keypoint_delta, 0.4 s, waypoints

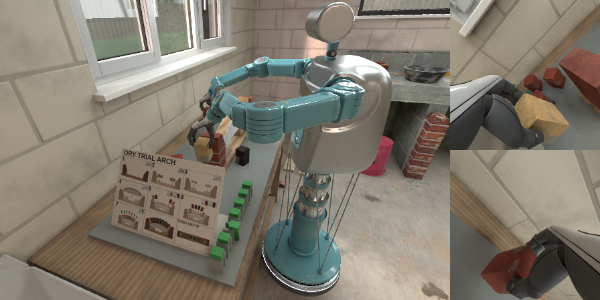R -123 526 1415, 13 97 21, -85 0 53, 50, tips 15 13 125, 21 78 126, 4 78 126. L -102 453 827, -2 100 -6, 95 1 -30, 50, tips 16 -13 124, 21 -78 125, 4 -79 126. Base. Camera 709, -1 50 86, 100 2 0

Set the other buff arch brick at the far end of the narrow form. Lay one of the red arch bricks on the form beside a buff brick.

R500498499488501509514501493t501531493i500480496m500487497 L503426537500499538529501530t501469493i500520496m500512497 B500500500
